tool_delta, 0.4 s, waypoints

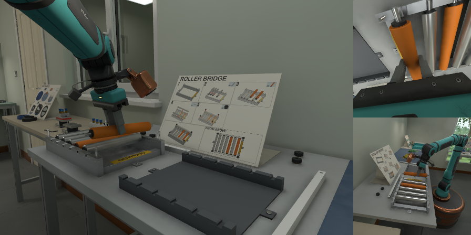R -177 144 666, 15 97 20, -74 -2 67, 31. Camera 248, 0 16 99, 100 1 0

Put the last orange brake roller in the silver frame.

R507510524501501500469
